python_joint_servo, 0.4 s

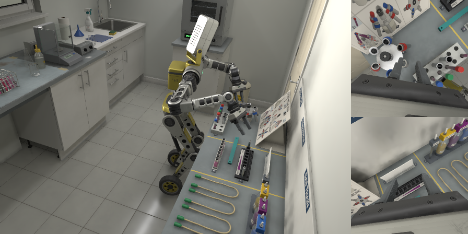R joints 102 100 -86 113 -116 73 44, 419 -546 1050, 61 -35 -71, -50 -87 0, 64. L joints 73 19 -71 114 -119 90 28, 411 -38 950, 34 -31 -89, -84 -52 -14, 33. Torso joints 369. Base. Camera 210 -1793 1886, -12 83 -55, 98 19 6
right.servo_j([1.782, 1.746, -1.494, 1.973, -2.025, 1.267, 0.763])
right.gripper.move(0.064)
left.servo_j([1.281, 0.333, -1.237, 1.998, -2.082, 1.563, 0.489])
left.gripper.move(0.033)
torso.move(0.369)
base.move(0.000, 0.000, 0.000)

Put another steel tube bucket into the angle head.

left.servo_j([1.175, 0.165, -1.342, 2.150, -2.361, 1.648, 1.005])
